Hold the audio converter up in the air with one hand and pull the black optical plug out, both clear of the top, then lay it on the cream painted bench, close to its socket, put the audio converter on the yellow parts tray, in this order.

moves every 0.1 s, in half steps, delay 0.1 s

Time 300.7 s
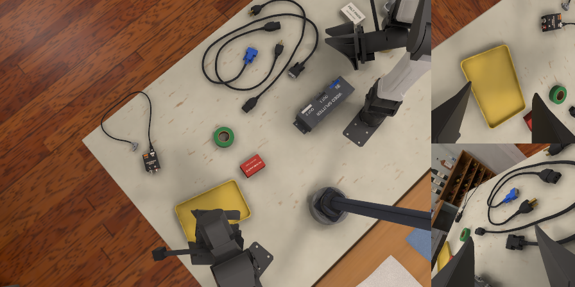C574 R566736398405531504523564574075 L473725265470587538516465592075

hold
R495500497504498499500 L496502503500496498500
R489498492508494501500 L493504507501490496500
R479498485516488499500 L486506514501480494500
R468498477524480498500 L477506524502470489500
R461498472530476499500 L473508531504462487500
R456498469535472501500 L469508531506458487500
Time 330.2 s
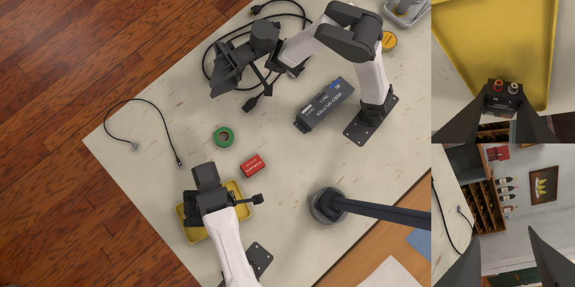C574 R485727350417496445501400505060 L484756276461592503499502400039

L498538498
L500532502
L498532500
L501532496
L503532493
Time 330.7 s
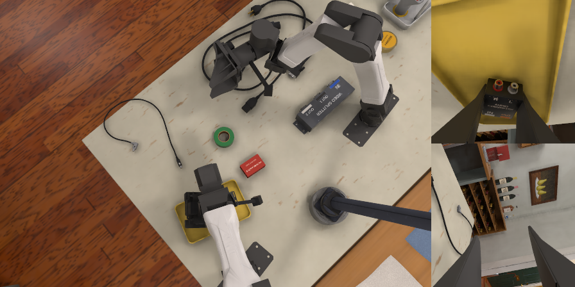C574 R485727350417496445501400505060 L483762276459591502499502400039

hold
hold
L501518494
L501504494496498499519
L501502494
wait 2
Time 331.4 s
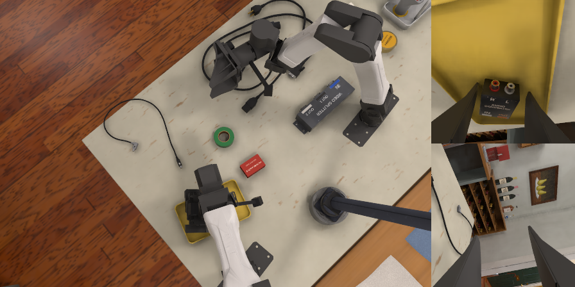C574 R485727351417496445501400505060 L483762275460592500500500400058

L500500502
L502488502
L504474501
L508458499
L512444496
L516428487
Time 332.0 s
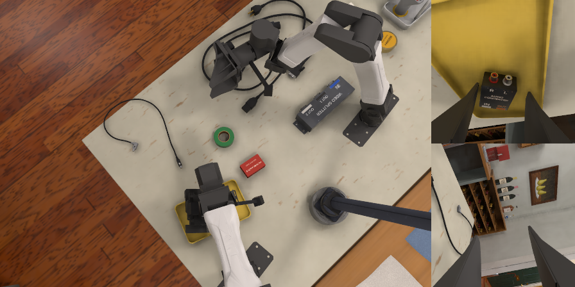C574 R485727351417496445501400505060 L484757275460592500500500400058

L519420477
L516424473
L512438474
L505462483
hold
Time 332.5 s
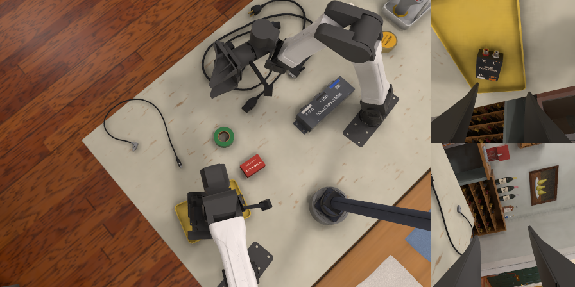C574 R485727351417496445501400505060 L488743270460592500500500400058

L500492498
hold
L498494502502500502500
hold
hold
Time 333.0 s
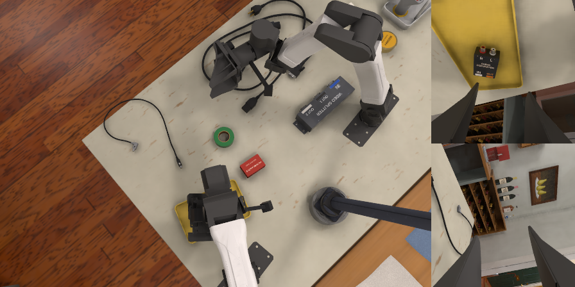C574 R485726351417496445501400505060 L488742269460592500500500400058

hold
hold
hold
hold
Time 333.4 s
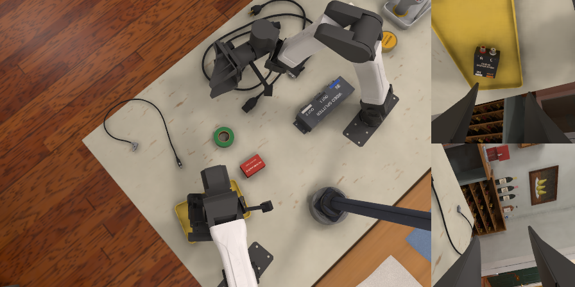C574 R485726351417496445501400505060 L488742269460592500500500400058

hold
hold
hold
hold
hold
hold
hold
hold
hold
hold
hold
hold
hold
hold
hold
hold
hold
hold
hold
hold
hold
hold
hold
hold
hold
hold
hold
hold
hold
hold
hold
hold
hold
hold
hold
hold
hold
hold
L498496500
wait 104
done
